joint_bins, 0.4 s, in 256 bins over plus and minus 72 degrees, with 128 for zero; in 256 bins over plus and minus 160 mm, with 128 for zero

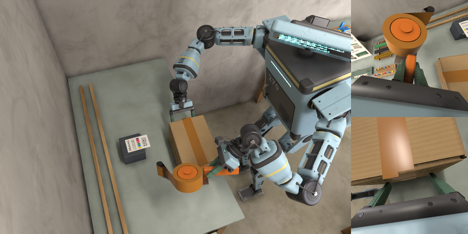R joints 102 30 -109 79 118 -46 -57, 544 -90 73, -1 52 -85, 100 1 0, 100. L joints 73 42 -32 112 36 -100 9, 584 314 309, 68 12 -72, -27 -87 -40, 22. Torso joints 470. Base. Camera 857 687 1211, -20 -58 -79, -96 29 3

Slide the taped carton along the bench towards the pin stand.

128 118 128 124 126 130 135 232 128 110 118 122 97 112 167 0 128 128 128 128
